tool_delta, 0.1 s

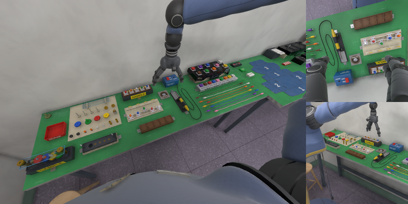R 93 489 555, 0 100 0, -100 0 -9, 152, tips 0 -92 177, 15 90 178, -15 90 178. Base. Head -5 52. Camera 732, 0 79 62, 100 0 0

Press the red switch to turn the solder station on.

R500500500500500500500 B500500500 E501502
